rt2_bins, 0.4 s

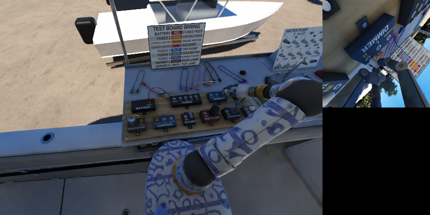R 489 -349 73, 68 41 -61, 53 31 79, 20, tips 0 28 102, 13 4 144, -11 5 144. Base. Head -8 55. Camera 11 141 649, 57 -8 -82, -14 -99 0

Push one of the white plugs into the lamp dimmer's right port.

0 123 125 127 107 163 126 247 128 128 128 128 128 128 128 128 128 128 128 128 128 128
